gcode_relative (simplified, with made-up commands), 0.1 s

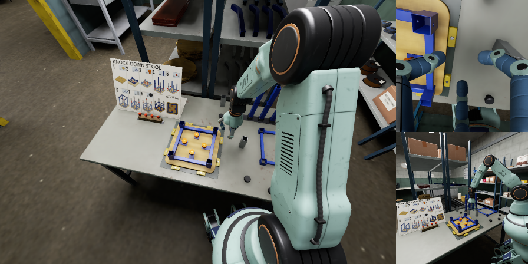R 431 -58 130, 0 1 -100, -70 -71 -1, 50, tips 0 -33 146, 29 16 146, -28 17 147. Base. Camera 42 195 783, 54 -12 -84, -21 -98 0

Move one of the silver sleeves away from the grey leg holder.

G91 G1 X-7.3 Y-20.4 Z-2.5 A-0.1 B0.4 C2.8 S50.0
